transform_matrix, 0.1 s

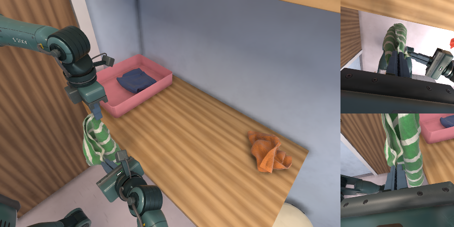R 369 -19 964, -1 91 -41, 100 1 0, 2. L 420 60 1089, 0 1 -100, -3 -100 -1, 3. Base. Camera 303 -340 1475, 50 47 -72, 70 -72 2
right matrix: -0.003 1.000 -0.006 0.369 0.410 0.007 0.912 -0.019 0.912 0.000 -0.410 0.964; gripper: 0.002
left matrix: 0.999 -0.033 -0.003 0.420 -0.033 -0.999 0.006 0.060 -0.003 -0.005 -1.000 1.089; gripper: 0.003
base: 0.000 0.000 0.000

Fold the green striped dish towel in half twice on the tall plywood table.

right matrix: -0.002 1.000 -0.006 0.369 0.408 0.006 0.913 -0.019 0.913 -0.001 -0.408 0.964
left matrix: 0.999 -0.033 -0.003 0.420 -0.033 -0.999 0.006 0.059 -0.004 -0.006 -1.000 1.089; gripper: 0.000
